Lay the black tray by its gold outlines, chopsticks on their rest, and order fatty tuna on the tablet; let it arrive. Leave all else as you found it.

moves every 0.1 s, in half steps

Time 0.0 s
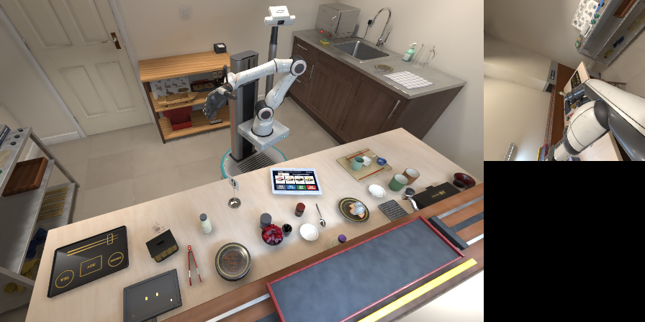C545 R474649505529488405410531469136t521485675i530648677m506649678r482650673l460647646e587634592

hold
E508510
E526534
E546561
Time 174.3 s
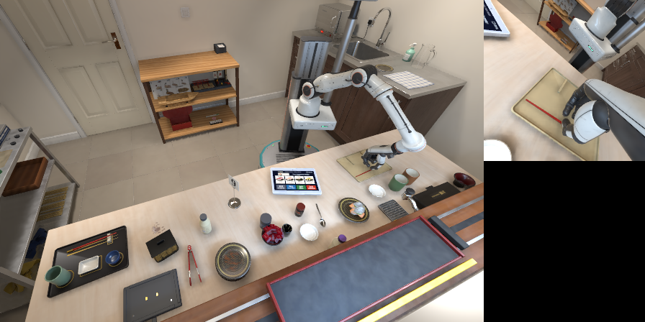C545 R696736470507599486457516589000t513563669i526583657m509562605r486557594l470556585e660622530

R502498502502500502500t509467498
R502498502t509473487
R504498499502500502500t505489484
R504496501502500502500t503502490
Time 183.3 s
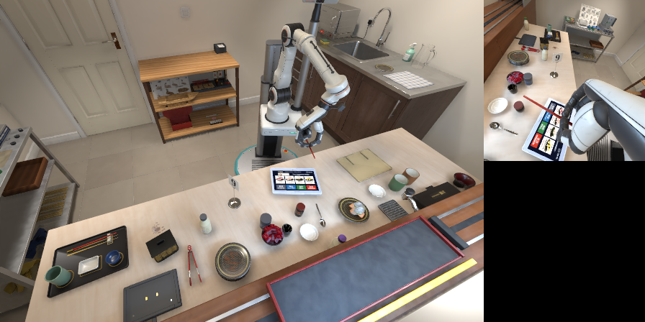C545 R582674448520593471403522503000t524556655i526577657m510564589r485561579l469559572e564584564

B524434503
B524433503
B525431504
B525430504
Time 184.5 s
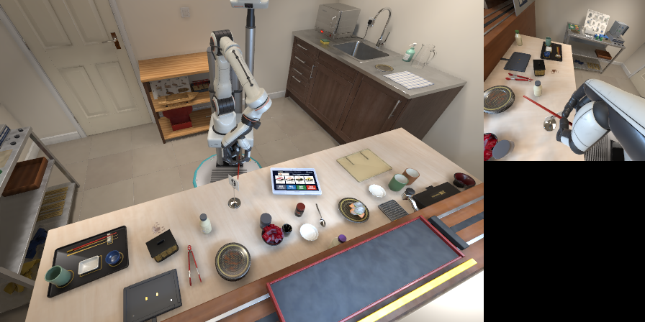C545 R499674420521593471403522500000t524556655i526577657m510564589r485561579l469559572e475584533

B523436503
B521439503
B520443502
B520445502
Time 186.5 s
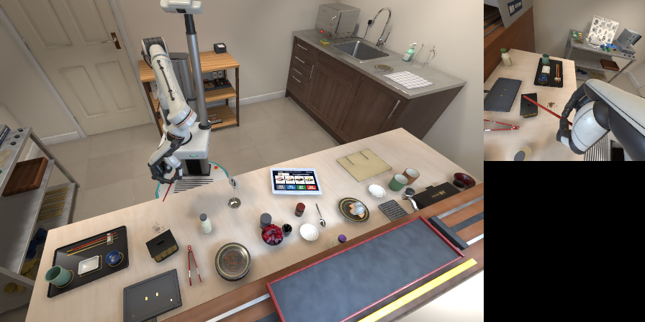C545 R430674393522593472403522498000t524556655i526577657m510564589r485561579l469559572e406584508

R478502489500492500500
R458504474502484500500
R439508461502476500500
R426512455502470500500
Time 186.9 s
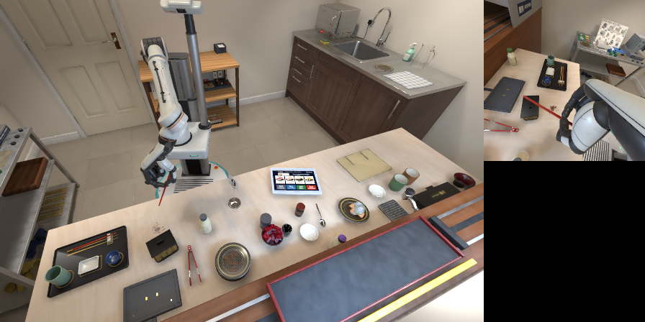C545 R422675388525594476403522487000t525556655i526577657m510564589r485561579l469559572e405584507

R420516454502466502500
R418518454500464502500
R421520458500464502500
R421522459500464502500
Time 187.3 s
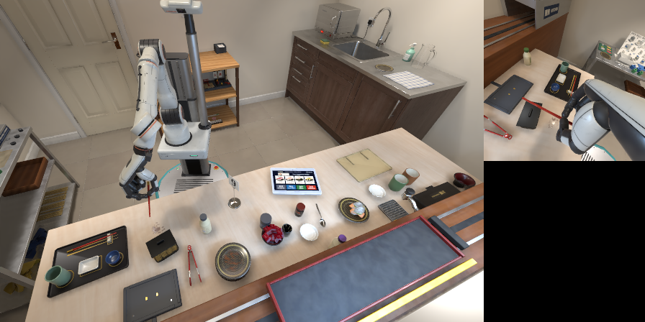C545 R408679380529594484409522466000t525556655i526577657m510564589r485561579l469559572e403584503

R423524461500462502500
R428524465499464504500
R430526468499464504500
R431528470498464502500
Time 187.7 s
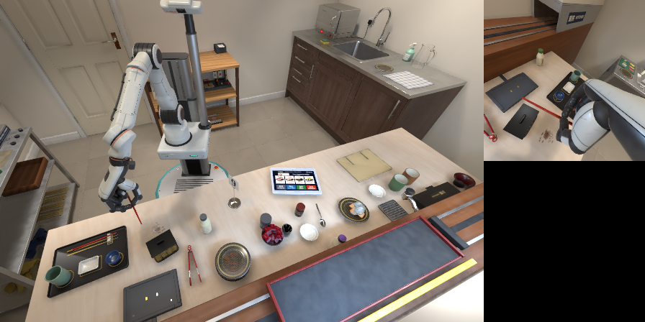C545 R392684372530595495422522442000t525556655i526577657m510564589r485561579l469559572e400586495

R431530472498464502500
R431530472499464504500
R435532473499464504500
R436532475496464503500
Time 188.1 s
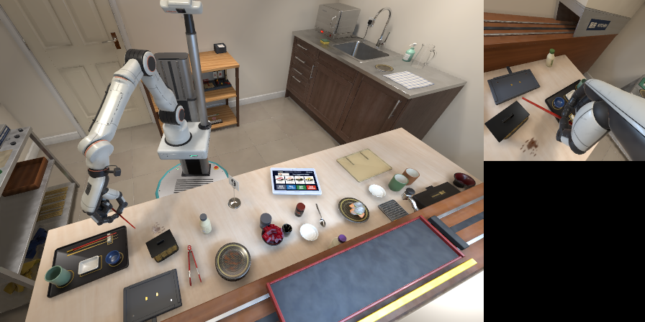C545 R376692365528596506443521421000t525556655i526577657m510564589r485561579l469559572e394589485

R434534478496464503500
R434536480499464504500
R436540481499464504500
R436540481496464503500
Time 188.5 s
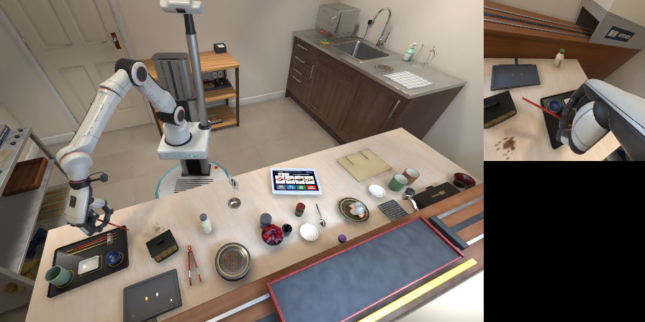C545 R362700360522597513467520408000t525556655i526577657m510564589r485561579l469559572e386595475

R436540481496464503500
R435542484496464503500
R435546486498464502500
R435548486498464502500
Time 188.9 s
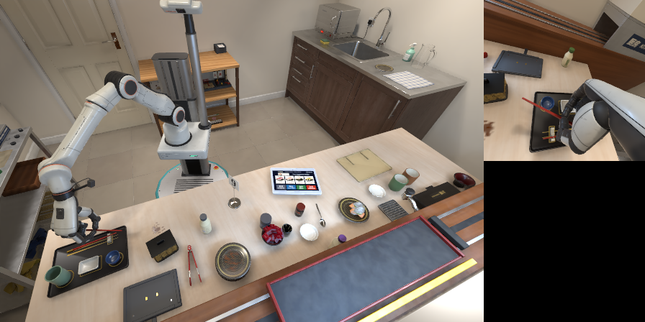C545 R350709357517597518490520402000t525556655i526577657m510564589r485561579l469559572e376605465

R435550486496464503500
R435552488496464503500
R438552489496466503500
R444554492496470503500
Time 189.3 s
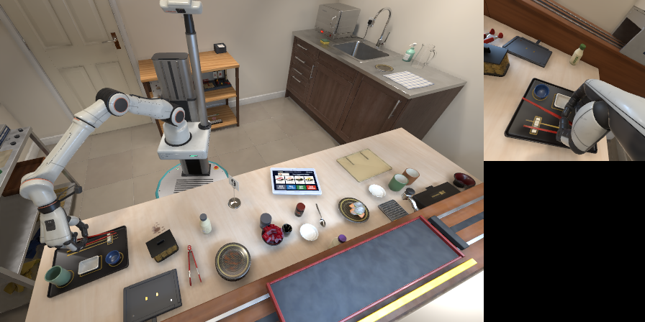C545 R335720354509597521517519403000t525556655i526577657m510564589r485561579l469559572e365619456

R467556497496474503500
R492556501496478501500
R502546502498486500500
R502532502498492502500
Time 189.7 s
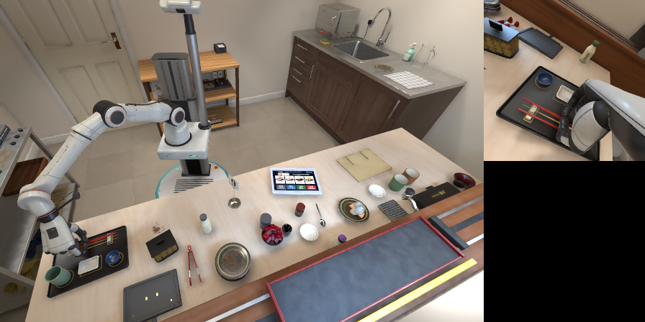C545 R329732353504598521535518408000t525556655i526577657m510564589r485561579l469559572e360629451

R502516502498496502500
hold
hold
hold
hold
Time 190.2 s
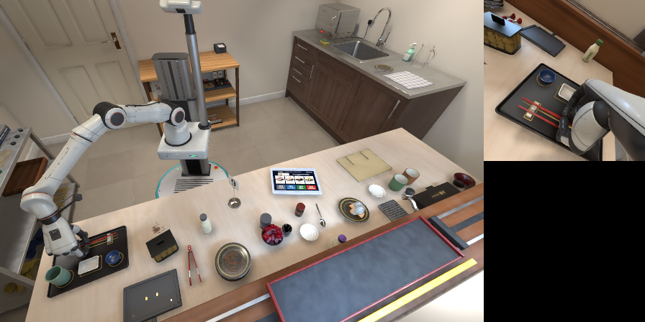C545 R329736353503598520537518409000t525556655i526577657m510564589r485561579l469559572e360630451

hold
R504496501
hold
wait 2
R500500502
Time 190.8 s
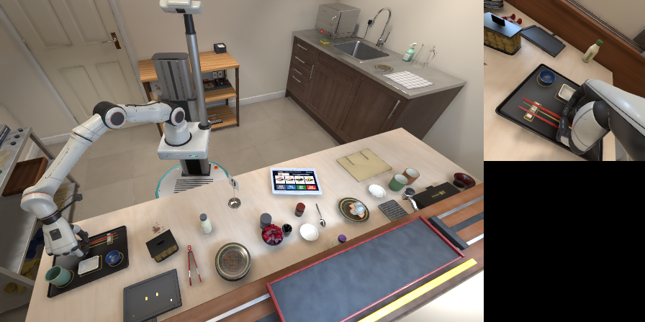C545 R329735353503598520537518409000t525556655i526577657m510564589r485561579l469559572e360630451

R498502502
R498506500502502498500
R498506500502504498500
R500508502502504498500
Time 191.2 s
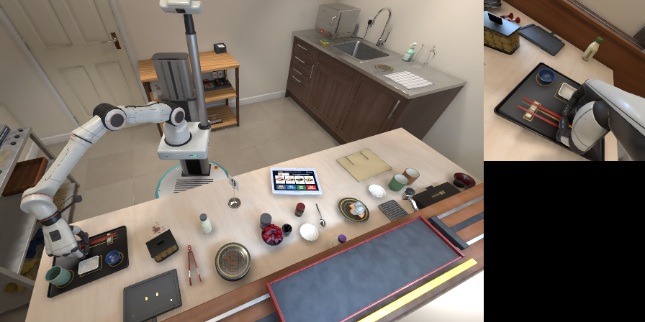C545 R329737353504598521535518408000t525556655i526577657m510564589r485561579l469559572e360631450

R500506502
R500508502
R500508502
R502508502
